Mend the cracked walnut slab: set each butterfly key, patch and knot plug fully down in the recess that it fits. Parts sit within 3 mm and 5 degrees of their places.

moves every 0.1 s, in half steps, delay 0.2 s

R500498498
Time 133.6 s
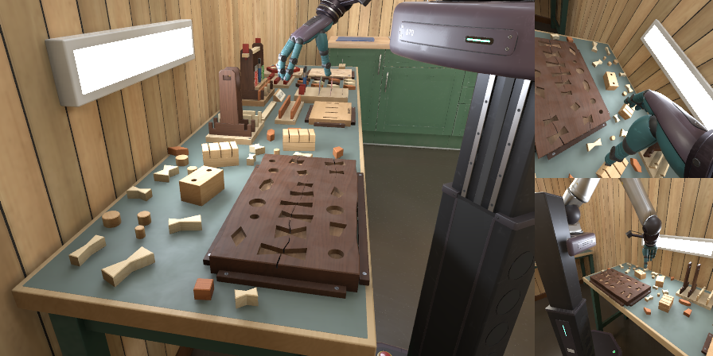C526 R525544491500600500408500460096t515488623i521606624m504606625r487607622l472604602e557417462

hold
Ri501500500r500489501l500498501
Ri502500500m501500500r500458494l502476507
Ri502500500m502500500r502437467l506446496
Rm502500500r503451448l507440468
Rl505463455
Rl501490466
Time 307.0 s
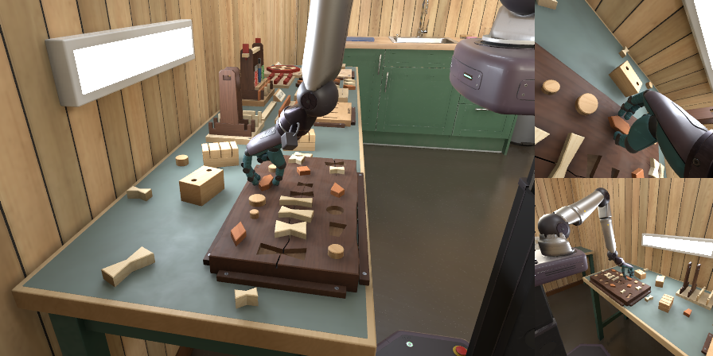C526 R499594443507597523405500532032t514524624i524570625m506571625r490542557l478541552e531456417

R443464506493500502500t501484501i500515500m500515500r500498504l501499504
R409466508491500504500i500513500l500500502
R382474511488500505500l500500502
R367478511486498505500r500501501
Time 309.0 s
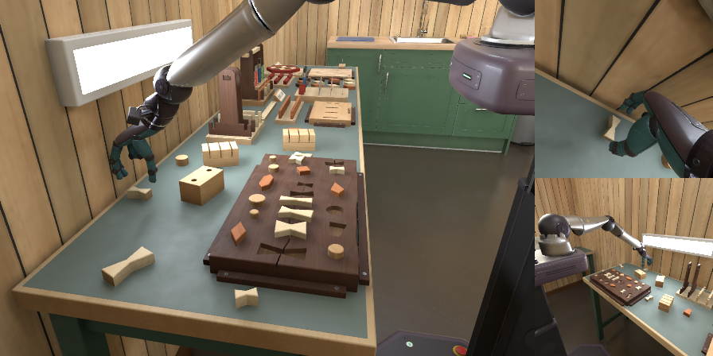C526 R426593447500600500405500530065t515507625i524587625m506586625r490540566l478539560e522491417

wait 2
R503512503
R501526502t500502500i500498500m500498500
R501540502t500503500i500497500
R501542502i500496500m500496500
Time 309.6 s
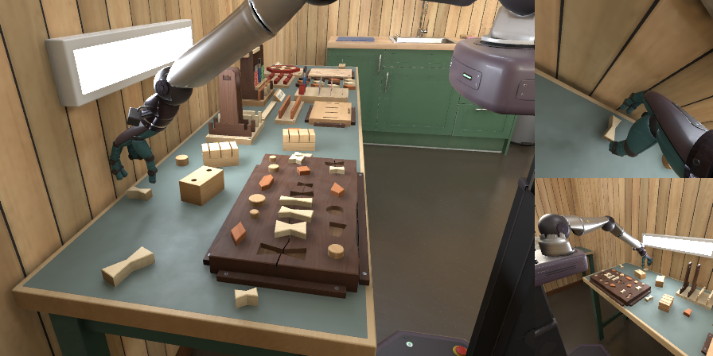C526 R425593448500600500405500531065t515507625i524587625m506586625r490540566l478539560e522492417

R504534501t500503500i500497500
R504526501t500501500i500499500m500499500
R504514501t500507499i500496500m500496499r500500499l501500499
Rt500501500i500498500m500498500r500500501l501500500
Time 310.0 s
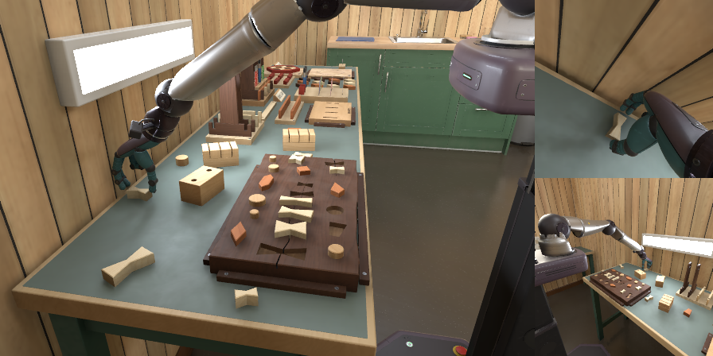C526 R425600448500600500405500531058t515509625i524583625m506583625r490540566l478539560e522498418

Rt500508500i500496500m500496500r500500499l500500499
Rt500504500i500496500m500496500r500500501l500500501
Ri500498500m500498500r499500500l500500499
Rt500509498i500495499m500496499r500500498l500500498
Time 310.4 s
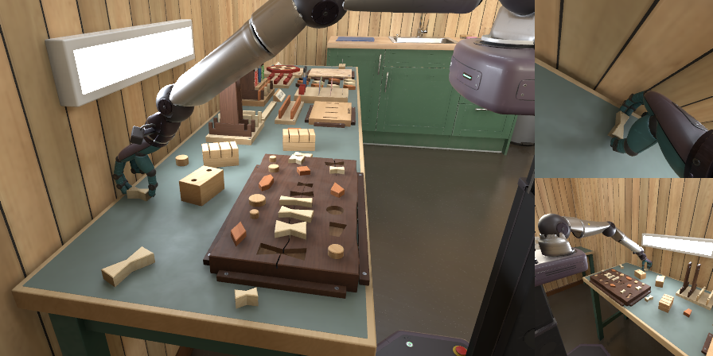C526 R425602448500600500405500531051t515514625i524580625m506580625r490540566l479539559e522500418

Rt501515497i499493499m500494498r500500497l501500497
Rm500493498r500500497
Rt501514498i499492499m500492499r500500497l501501497
Rt500513498m500493499r500500497
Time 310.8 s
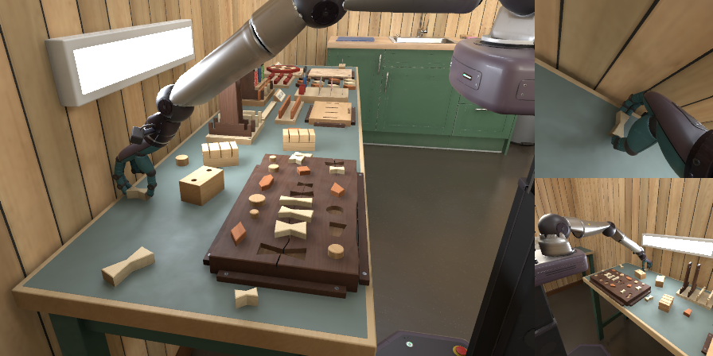C526 R425602448500600500405500531046t515517624i524578625m506578625r490540564l479539557e522500418

Rt500511499i500493500m500494499r500500497l500500498
Rt500510499i500494500r500501497l500500498
Rt501509499i500495499m500495499l500500498
Rt501508499i499496499m500496499r500501498l500501498
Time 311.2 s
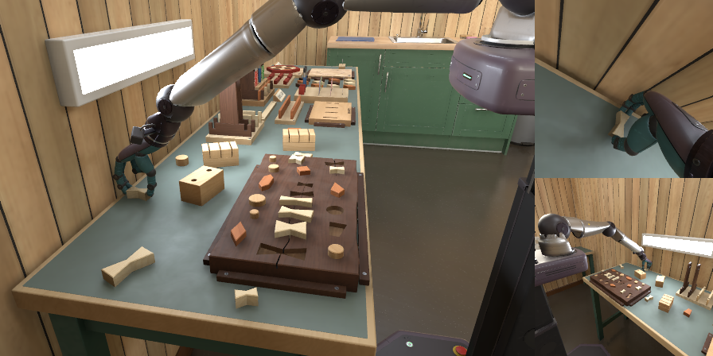C526 R425602448500600500405500531046t515517624i524577625m506578625r490540560l479540554e522500418

R503488503t501506500i499497500m500497500r500501499
R506472501r499502499l500501500
R514448502500498500500r499501500
R532428498500496500500t500506499
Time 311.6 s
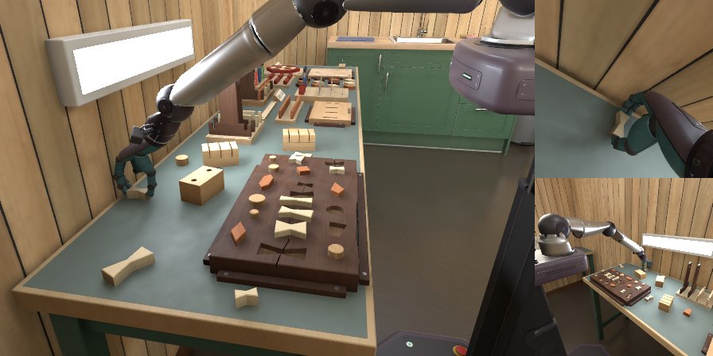C526 R425601448500600500405500531046t515516624i524577625m506578625r490541558l479541552e522500418

R559420495500494500500t500505499i500497499m500498499r500500501
R590428488500492500500l501499501
R616444484500490500500i500498500r500500502
R629462480498490500500t500508499i500497500m500497499r500500501
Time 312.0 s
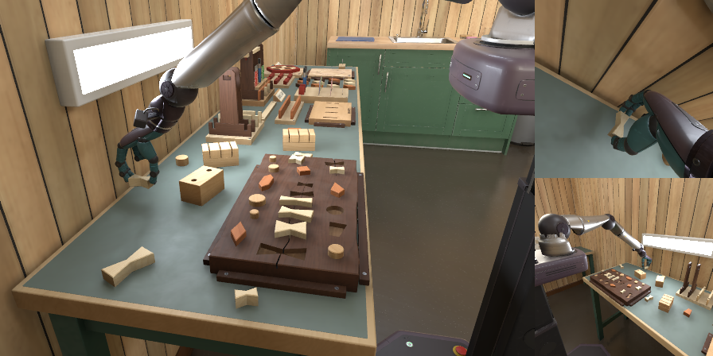C526 R429592447500600500404500529047t515516624i523577626m506578625r490542558l478541553e522486418

R634472479499490498500t500510499i500495500m500496499r500500499l500501499
R636480477499488498500r500501498e549412614
R635486479500488498500m500495499r500501498l500501498
R635490479500488500500t501508499r500501498
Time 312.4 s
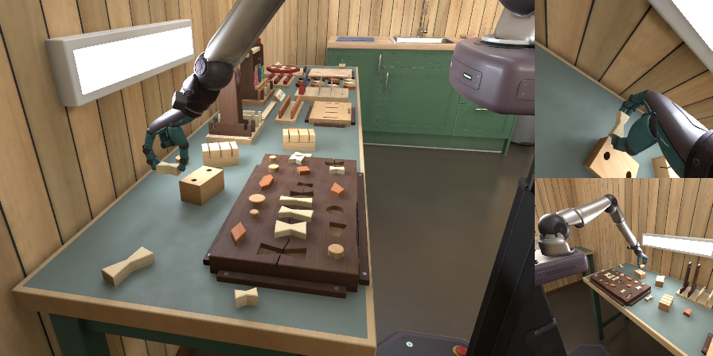C526 R448584445499600500403499524046t515516624i524577626m506578625r490542559l479541553e528462430

R635492479500490500500i499496499m500496499
R635494479498490500500t501507499
R635496479498490500500t500506500m500497500r500499501l500500501
R635498481498490500500
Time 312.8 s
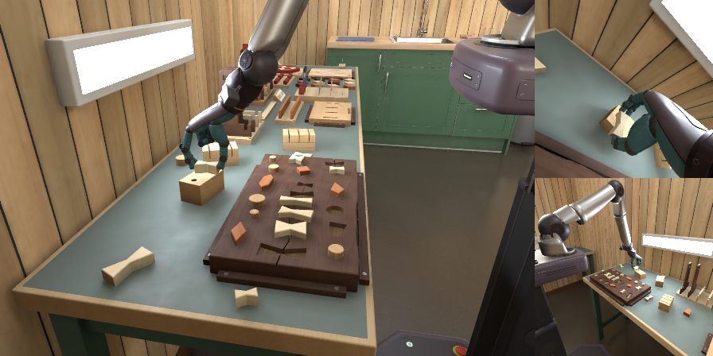C526 R470582441499600501402499518046t515516624i524577626m506578625r490543556l478541551e536452447

R635500479498490500500t501509499e536490559
R635502479498490500500e531498556
R633508481498492500500t501508499i500497500e524506552
R626512483500492498500t500506499e517516546
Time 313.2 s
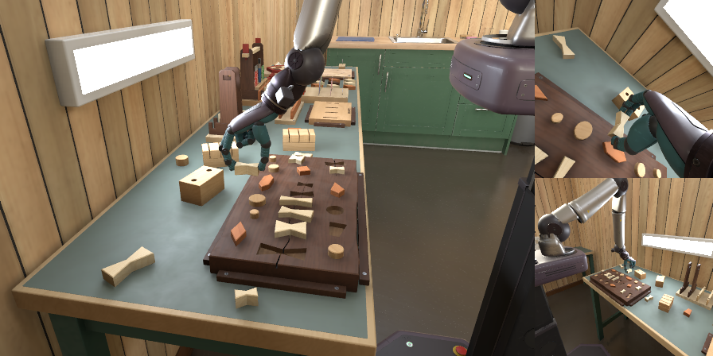C526 R492582438499600500401499513046t515516625i524577625m506577625r490542557l478541552e543448458

R607518484500492498500e508526539
R580524487r500500501e498534531
R550526492l501499501e491536520
R526524496e489530512
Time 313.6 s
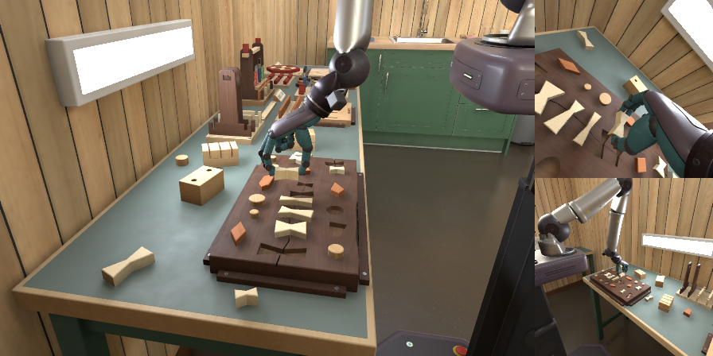C526 R513584435500600500400500508047t516516624i524577625m506578625r490542558l478541552e547450466

R511518499e492520508
Re495510503
hold
hold
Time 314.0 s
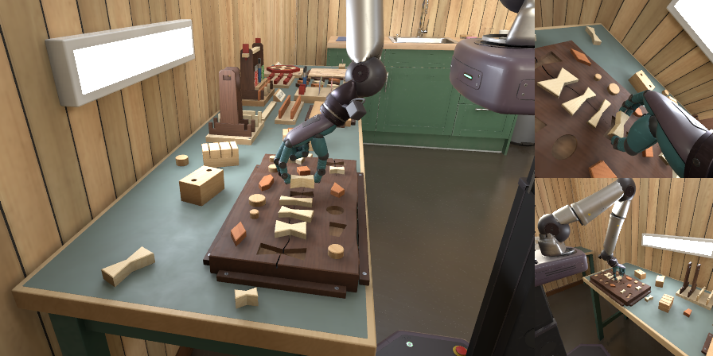C526 R519588434500600500400500507047t516516624i524577625m506578625r490542559l479540553e545455469

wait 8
R502506499
R500514500
R500520500
R500520500
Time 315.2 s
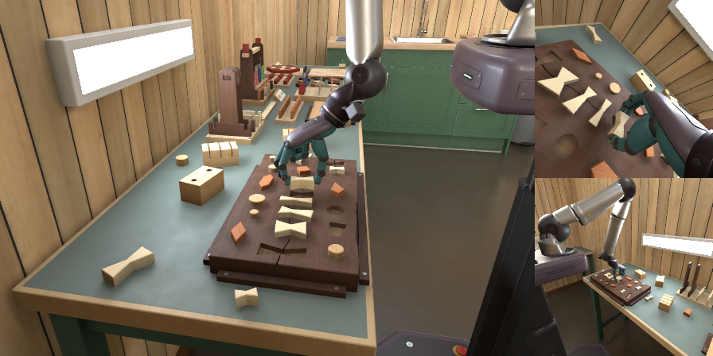C526 R519588434500600500400500507047t516516624i524577625m506578625r490542559l479540553e545456469

R502516500
R502512500
R502508500
R502506500
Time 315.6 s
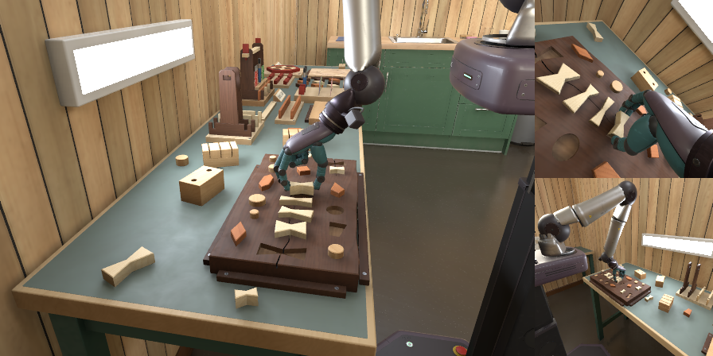C526 R519592433500600500400500507047t516516624i524577625m506578625r490542559l479540553e543459469

R502506500
hold
hold
hold
